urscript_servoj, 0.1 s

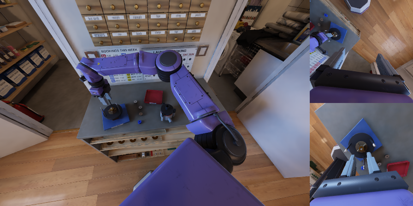R joints 111 18 66 70 85 98 -26, 591 -89 176, 0 0 -100, 67 -74 0, 34. L joints 152 -1 14 47 43 -133 61, 540 171 484, 0 0 -100, 0 100 0, 94. Torso joints 779. Base. Head -40 50. Camera 109 -49 630, 49 -41 -77, -64 -77 0
servoj([1.9287, 0.3111, 1.1510, 1.2163, 1.4816, 1.7051, -0.4516]) # right
rq_move(162) # right
servoj([2.6566, -0.0245, 0.2447, 0.8289, 0.7585, -2.3194, 1.0573]) # left
rq_move(0) # left
set_torso([0.779])
set_base([0.000, 0.000, 0.0000])
set_head([-0.6967, 0.8802])

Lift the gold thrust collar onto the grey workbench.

servoj([1.8764, 0.3143, 1.1455, 1.2279, 1.4682, 1.6457, -0.4135]) # right
servoj([2.6561, -0.0246, 0.2449, 0.8281, 0.7589, -2.3201, 1.0579]) # left
set_base([0.000, 0.000, 0.0001])
set_head([-0.6954, 0.8799])
